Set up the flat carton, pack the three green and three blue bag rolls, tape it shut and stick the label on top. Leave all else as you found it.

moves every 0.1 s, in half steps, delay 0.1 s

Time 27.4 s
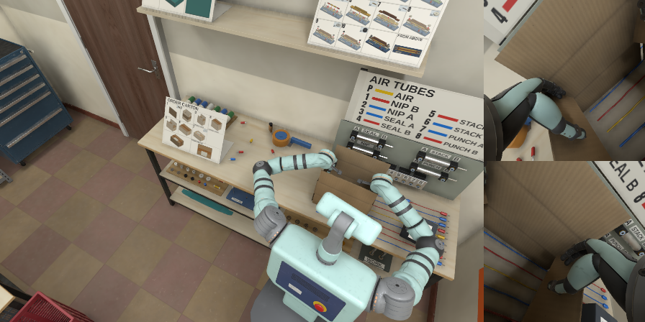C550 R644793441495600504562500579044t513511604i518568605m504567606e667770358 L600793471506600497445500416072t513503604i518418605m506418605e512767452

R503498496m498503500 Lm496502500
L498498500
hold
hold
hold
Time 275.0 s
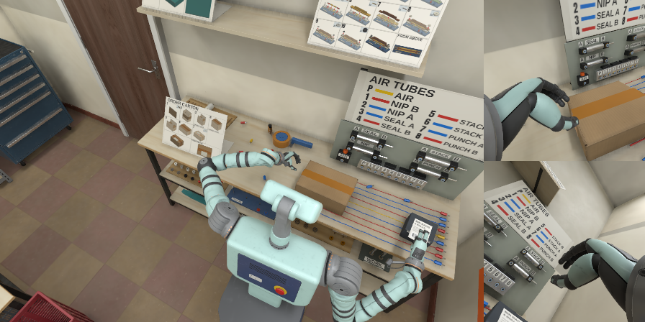C550 R668779374550538578521407531024t513521605i517558606m503558605e589827310 L555776467556581484457511410032t512483604i518439605m503439606e447762455

L495498503 B497495488
hold
hold
hold
hold
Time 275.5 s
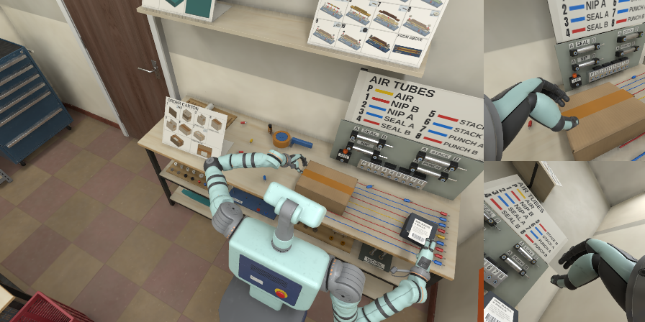C550 R670778365554538575522407530024t513521605i517558606m503558605e590827303 L562777463555581481453511412032t512483604i518439605m503439606e455762456

hold
hold
hold
hold
hold
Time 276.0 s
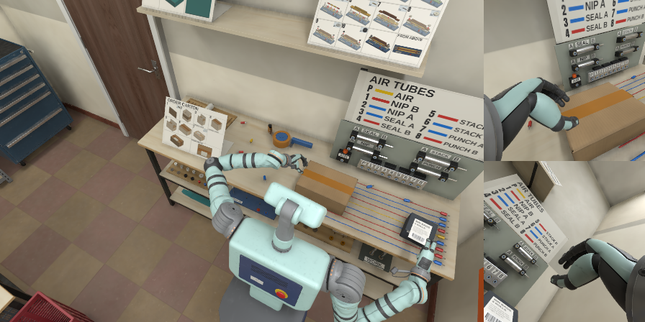C550 R671778365554538575522407530024t513521605i517558606m503558605e590827303 L563777462555581481453511413032t512483604i518439605m503439606e455762456

R507538507e485498483
R513580517e476494467
R514594519e481494472
R516594520e487500493
R516594520e484510527
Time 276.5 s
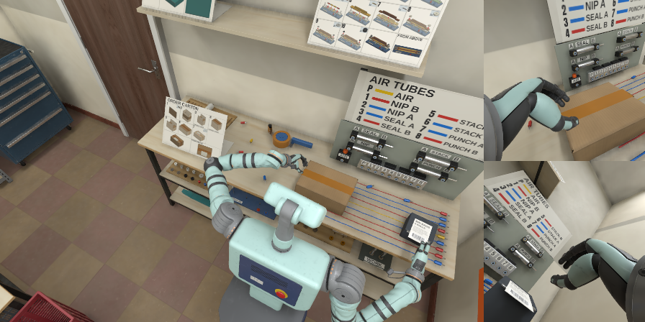C550 R674796369554537575522407530024t513521605i517558606m503558605e586826298 L563777462555581481453511413032t512483604i518439605m503439606e455762456

R515588517e488512536
R508552510e496504518
R502514502498502500500e500500502
hold
hold
